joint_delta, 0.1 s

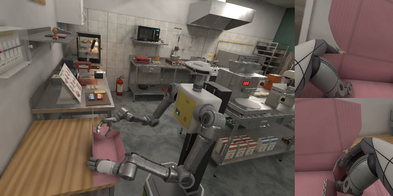R joints 13 15 -16 113 18 -51 52, 662 -127 49, 35 67 -66, 94 -22 28, 33, tips 15 26 134, 24 76 135, 7 76 135, -11 77 131. L joints 17 12 -13 98 43 -30 26, 712 93 25, 36 -81 -47, -89 -16 -42, 43, tips 15 -27 132, 25 -87 136, 7 -86 135, -11 -80 131. Torso joints 648. Base. Camera 731 831 785, -33 -85 -40, -94 31 13

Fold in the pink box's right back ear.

R505449456460325538532499t500500500i501498500 L499501491477510523478513t497514502i500502500m500501500r500500500 B500500500
